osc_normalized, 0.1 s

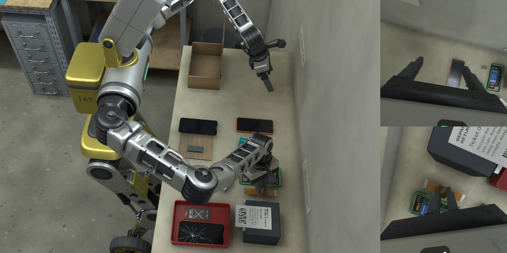R 517 -194 45, 14 -20 -97, -82 -58 0, 15. L 532 200 184, 43 0 -90, 1 -100 0, 95. Base. Camera 334 -896 1286, -6 61 -79, 100 10 0

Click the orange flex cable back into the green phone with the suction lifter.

[0.000, 0.081, 0.002, 0.000, 0.000, 0.000, 1.00, 0.000, 0.000, 0.000, 0.000, 0.000, 0.000, -0.74, 0.000, 0.000, 0.000]
